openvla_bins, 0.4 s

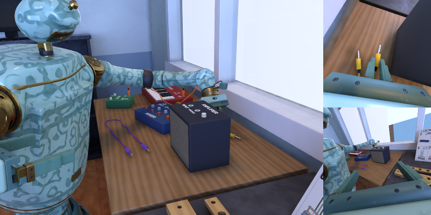R -205 72 471, 58 -16 80, 81 15 -56, 110. L 228 71 1033, 24 93 -28, -94 15 -30, 13. Base. Camera 471, -5 -95 -32

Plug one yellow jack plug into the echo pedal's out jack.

128 128 128 128 128 128 255 91 88 156 156 123 136 0 128 128 128
